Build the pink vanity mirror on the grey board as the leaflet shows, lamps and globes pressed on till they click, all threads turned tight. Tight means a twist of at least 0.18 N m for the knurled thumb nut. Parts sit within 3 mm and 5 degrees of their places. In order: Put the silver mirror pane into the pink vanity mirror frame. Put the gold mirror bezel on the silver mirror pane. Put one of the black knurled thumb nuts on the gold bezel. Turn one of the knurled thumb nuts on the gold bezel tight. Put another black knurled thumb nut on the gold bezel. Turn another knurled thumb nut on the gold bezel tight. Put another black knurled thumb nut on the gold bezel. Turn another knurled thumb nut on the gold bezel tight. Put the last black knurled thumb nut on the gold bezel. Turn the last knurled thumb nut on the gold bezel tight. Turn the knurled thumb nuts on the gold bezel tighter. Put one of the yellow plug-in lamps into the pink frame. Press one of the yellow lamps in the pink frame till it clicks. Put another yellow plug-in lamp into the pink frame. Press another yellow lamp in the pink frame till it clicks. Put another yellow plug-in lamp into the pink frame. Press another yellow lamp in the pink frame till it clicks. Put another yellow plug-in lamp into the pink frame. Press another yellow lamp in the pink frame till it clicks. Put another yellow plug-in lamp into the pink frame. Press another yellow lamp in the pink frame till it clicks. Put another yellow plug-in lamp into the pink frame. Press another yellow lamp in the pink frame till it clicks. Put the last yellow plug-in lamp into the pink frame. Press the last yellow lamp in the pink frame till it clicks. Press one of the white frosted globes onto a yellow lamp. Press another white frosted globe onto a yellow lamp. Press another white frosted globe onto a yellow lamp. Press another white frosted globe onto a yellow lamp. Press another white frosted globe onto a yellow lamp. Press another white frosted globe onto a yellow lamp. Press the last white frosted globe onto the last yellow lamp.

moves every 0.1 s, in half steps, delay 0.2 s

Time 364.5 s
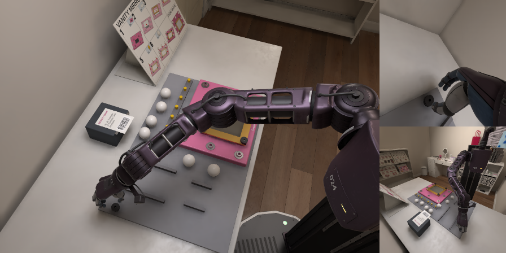C555 R452717334500600500402500480034t513516604i520563605m505563605r492533555l482533550e528654376

R505540497
R502534498
R502522498
R502508498
hold
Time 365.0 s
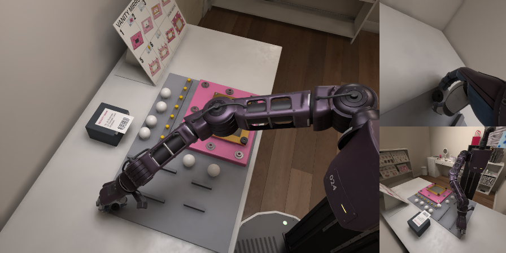C555 R453726334500600500402500480034t513516604i520563605m505563605r492533555l482533550e530659372

hold
Rt500504500i500496500m500496500
hold
Ri500496500m500496500
Rt500503500i500496500m500496500
Ri500496500m500496500
